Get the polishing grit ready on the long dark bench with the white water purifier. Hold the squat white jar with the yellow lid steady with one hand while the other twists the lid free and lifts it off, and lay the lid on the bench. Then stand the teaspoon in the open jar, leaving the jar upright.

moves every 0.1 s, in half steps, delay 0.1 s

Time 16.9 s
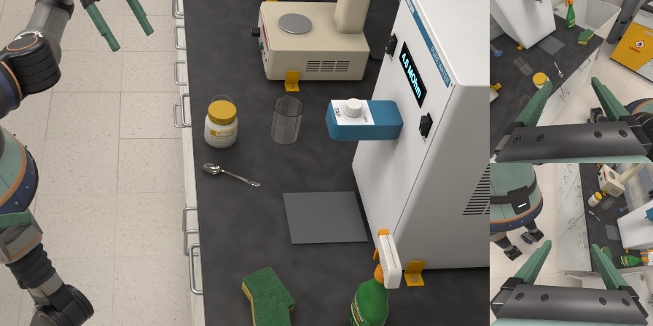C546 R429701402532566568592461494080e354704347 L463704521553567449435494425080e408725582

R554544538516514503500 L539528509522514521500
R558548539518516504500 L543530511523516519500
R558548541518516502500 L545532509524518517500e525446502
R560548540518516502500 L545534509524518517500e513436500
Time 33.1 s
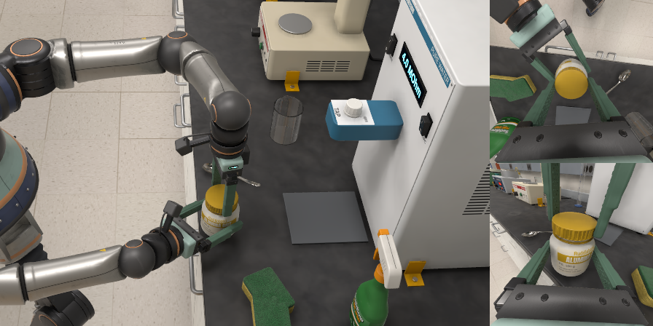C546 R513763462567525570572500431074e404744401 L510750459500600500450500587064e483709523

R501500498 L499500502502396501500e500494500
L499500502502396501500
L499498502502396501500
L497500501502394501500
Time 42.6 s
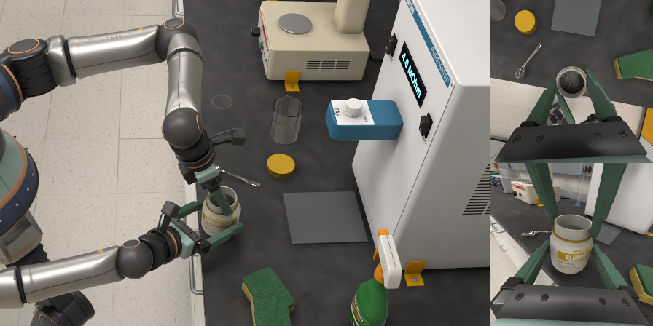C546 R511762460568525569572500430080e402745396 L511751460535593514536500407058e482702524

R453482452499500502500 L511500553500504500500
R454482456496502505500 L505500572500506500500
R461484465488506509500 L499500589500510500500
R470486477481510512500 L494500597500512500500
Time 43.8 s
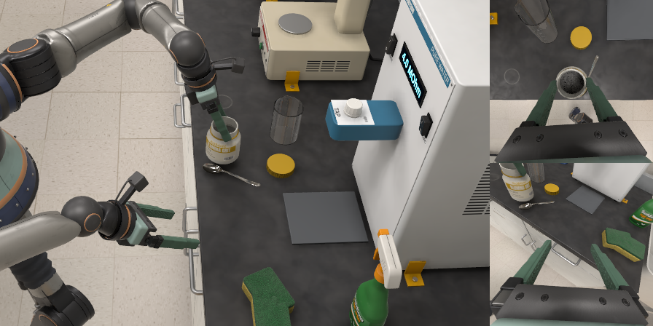C546 R492752442568564536555489417080e397699376 L510751516537593506516500401058e449718572

R493496495492506506500 L495516568502508501500e447532526
R496498499 L497526544e462520517
R500500500499500502500 L499528521
L498520506500500500500
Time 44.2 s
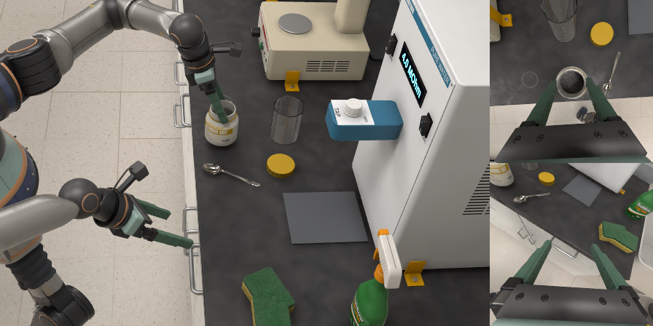C546 R490751441566568531553486416080e397697377 L509755529537593504512500401058e440723576

L500510500
hold
L500504500499500502522
hold
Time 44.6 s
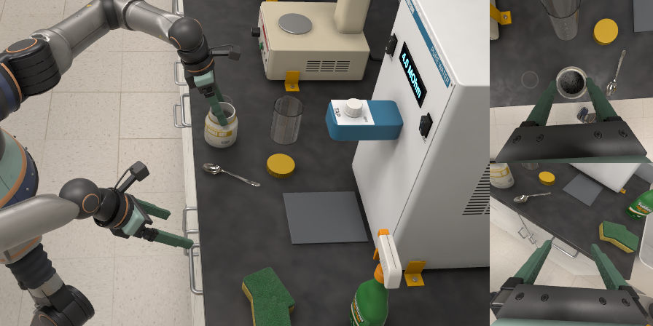C546 R491751441566569531553487416080e398697378 L509756529538593505511500401058e440723576

R500500500
hold
hold
hold
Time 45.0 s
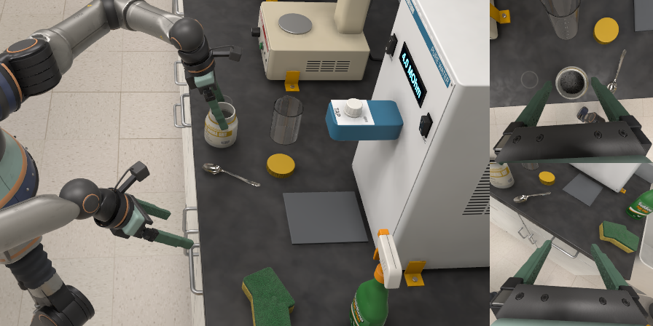C546 R491751441566569531553487416080e397697377 L509757529537593504511500401080e440723576

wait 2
L498490499
L497476497501502498497
L503460484499506496500
L514452471496510494479
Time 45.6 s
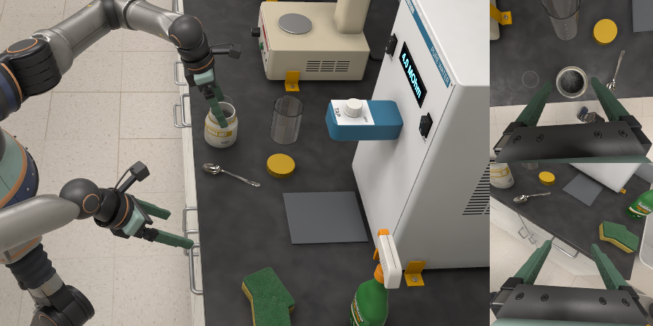C546 R491751441566569531553487416080e397697377 L509753529538592504510500401077e441722576

L530468449495516490500
L543490432496524486468
L546516423498526487500
L543534420498526487477
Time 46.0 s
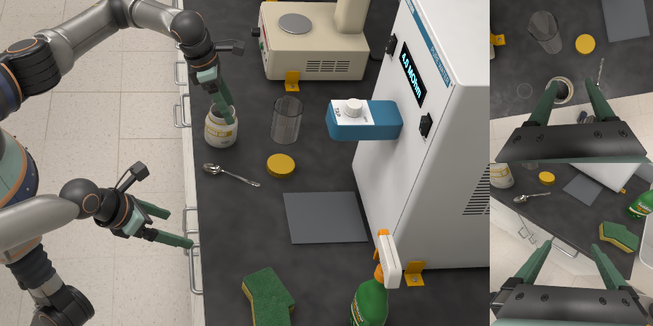C546 R491751441566569531553487416080e397697377 L516748517545589495496497400046e449718572

L540546423500526489500
L536554428501526490500
L533558437503524492500
L528556450502520494500
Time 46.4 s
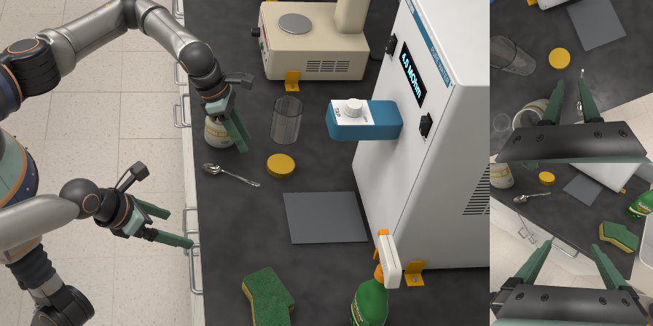C546 R491751441566569531553487416080e397697378 L524759500550586487476499403027e456715567

L521552469501514496500
L513546488
L506532496
L503516499
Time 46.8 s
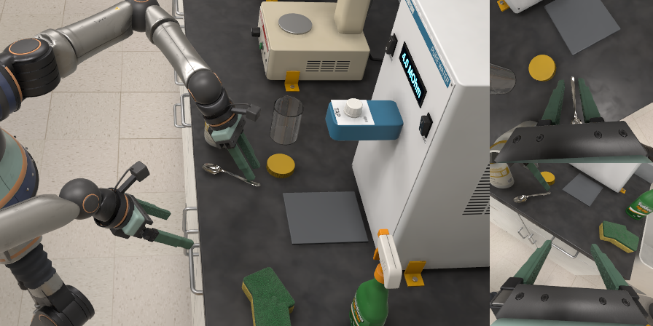C546 R491751441566569531553487416080e397697377 L528769495550585484468500405027e460715565

L500506500
hold
hold
L500502500
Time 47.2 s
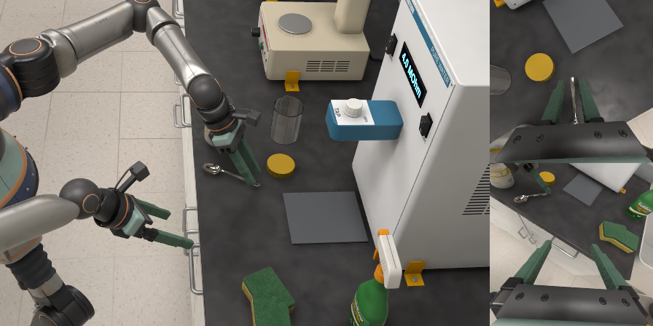C546 R491751441566569531553487416080e397697377 L528771494550585483469500405027e459715565

L498506499
L498508499
L499510497
L499510497
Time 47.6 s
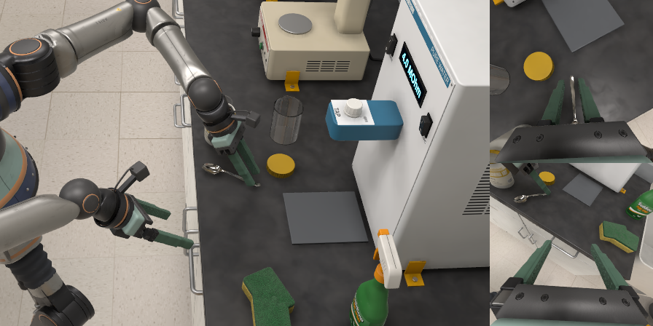C546 R491751441566569531553487416080e397697377 L528772494550585483468500405027e460715565

L500510500
L500510500
L500510500
L500508500
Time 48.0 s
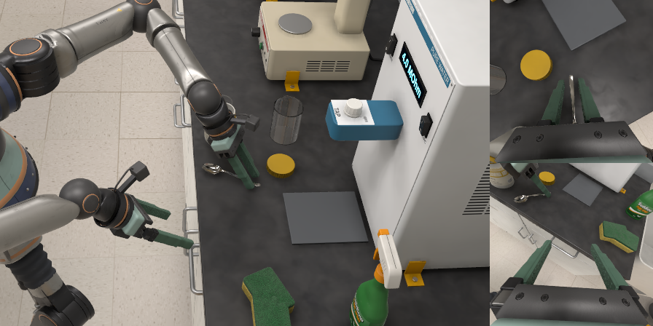C546 R491751441566569531553487416080e397697377 L528775494550585483468500405027e460715564

L500508500
L500500500
hold
hold
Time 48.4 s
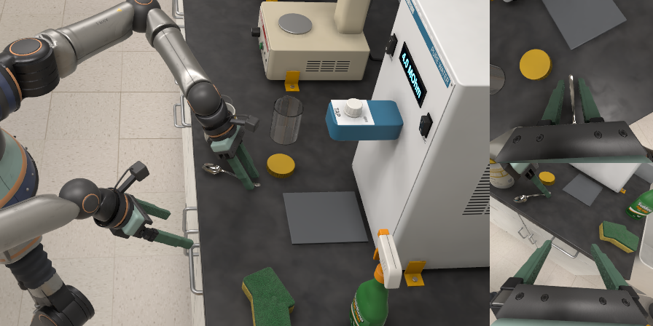C546 R491751441566569531553487416080e397697377 L528775494550585483468500405027e460715564

hold
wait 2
L500500500500500500473
hold
hold
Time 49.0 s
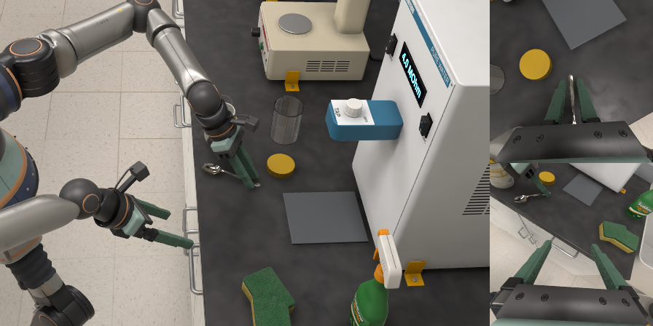C546 R491751441566569531553487416080e397697377 L528775494550585483468500405012e460715564

hold
hold
L500490500
L500474500
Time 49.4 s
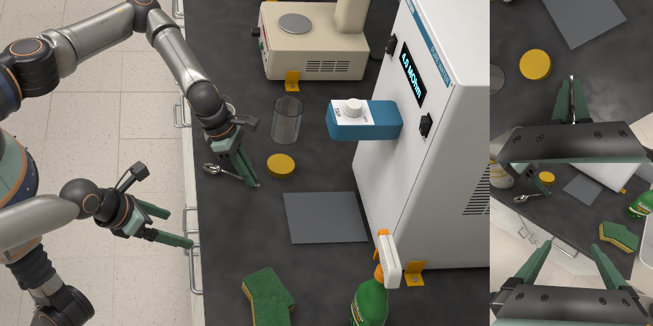C546 R491751441566569531553487416080e397697377 L528774494550585483469500405008e460715564

L500458500
L500452500
L500464500
L500484500
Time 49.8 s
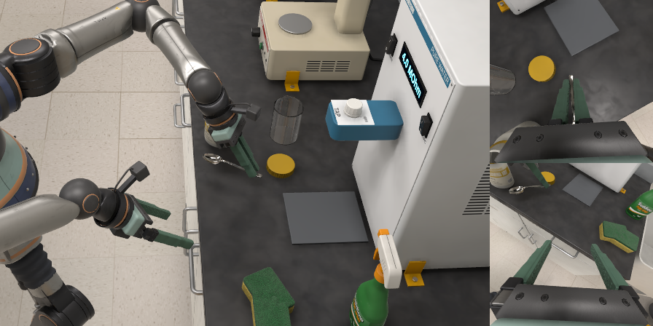C546 R491751441566569531553487416080e397697377 L528765494550585483469500405008e459715565

hold
hold
L499490502497502497500
L501478504492506493500
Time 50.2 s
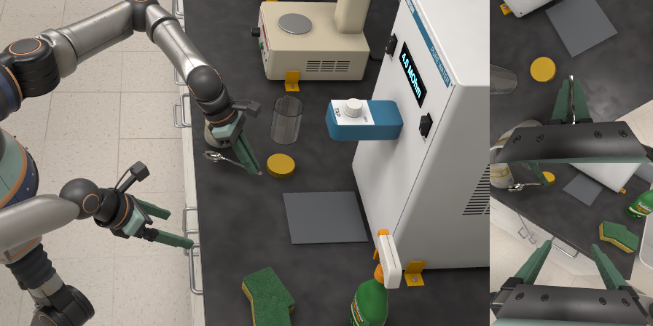C546 R491752441566569531553487416080e397697377 L528764494551584482468500405008e459715565

L502460511484510486500
L501444515479514482500
L496436518476516479500
L493434519474516476500e430528537
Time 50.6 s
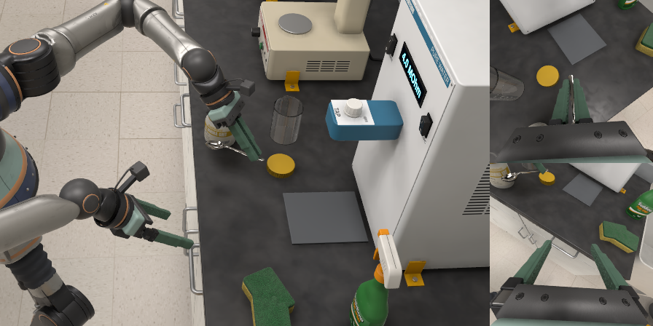C546 R491751441566569531553487416080e397697377 L528753497558574466458491410008e448717573

L490438522476518477500e429532533
L486442523476518477500
L486444523476518477500
L484444522477520475500
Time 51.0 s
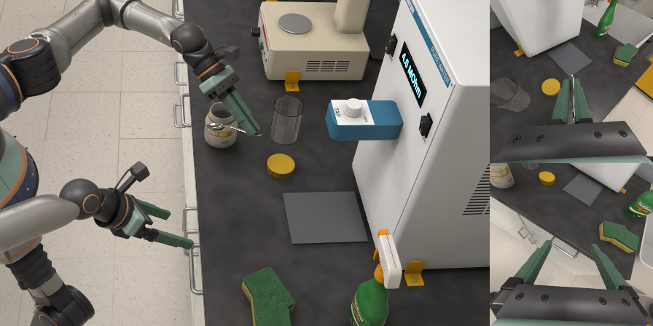C546 R491752441566569531553487416080e397697377 L525739502564554446445483418008e433724579

L481448523477520475500
L479454524479520476500
L479458524479520474500e463562491
L479462522479520474500e474570484
